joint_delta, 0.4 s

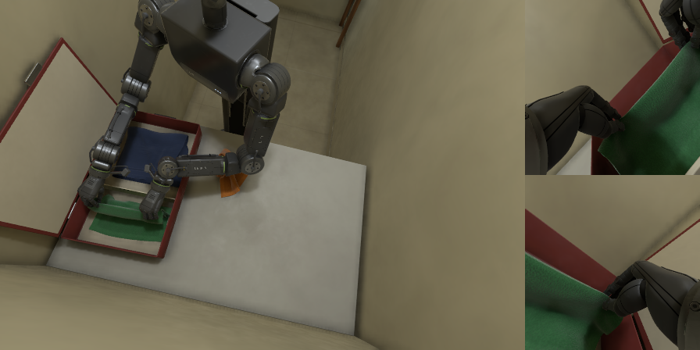R joints 25 16 -31 84 1 -40 28, 641 -116 112, 41 7 -91, 89 16 42, 3, tips 10 27 105, 18 43 106, 3 44 108, -11 39 102, -24 40 92. L joints 19 10 -44 95 -32 -67 61, 562 58 111, 41 8 -91, -90 -16 -41, 1, tips 16 -30 105, 18 -45 106, 3 -42 106, -11 -38 102, -23 -40 92. Torso joints 802. Base. Camera 545 434 1097, -34 -12 -93, -57 82 10

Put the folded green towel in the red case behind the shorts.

R572457475360535509475497t508538479i496477487m501485491r500500500l500500500 L538492524412572537481499t502462478i497524487m501512494r500499500 B500500500
